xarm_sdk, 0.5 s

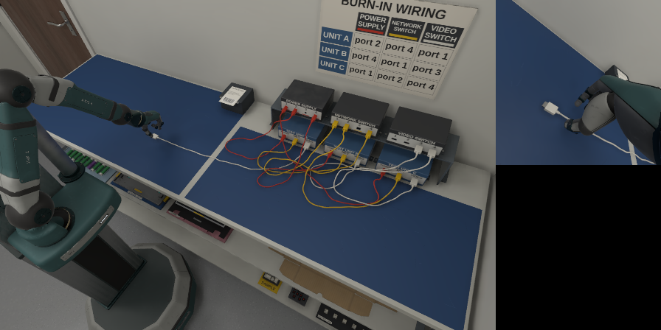R -6 515 928, -11 1 -99, 5 100 0, 21, tips 15 22 125, 16 71 126, 7 44 74. Base. Camera 883 -14 1819, -39 49 -78, 85 52 -10
arm.set_servo_cartesian([-6.1, 515.2, 928.1, 179.8, -6.2, 177.0])
arm.set_gripper_position(184)
arm.move_thumb(15.0, 21.7, 124.6)
arm.move_index(15.6, 71.4, 125.9)
arm.move_middle(6.6, 43.6, 74.4)
base.move(0.0, 0.0, 0.0)

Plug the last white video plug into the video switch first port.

arm.set_servo_cartesian([-42.4, 524.5, 883.7, 180.0, -5.0, 182.2])
arm.set_gripper_position(183)
arm.move_thumb(15.2, 21.4, 124.5)
arm.move_index(15.6, 71.5, 125.8)
arm.move_middle(6.6, 43.6, 73.7)
